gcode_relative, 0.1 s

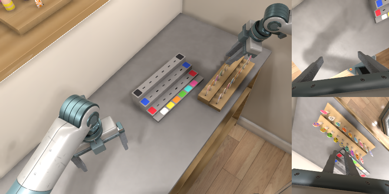R 624 -300 159, 35 21 -91, -78 60 -16, 28. L 471 314 213, 0 0 -100, 0 -100 0, 128. Base. Camera 123 288 952, 53 -21 -82, -47 -88 -8

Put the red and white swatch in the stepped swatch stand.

T1 G91 G1 X-2.9 Y9.9 Z0.5 A-1.2 B0.8 C3.5 S28.2
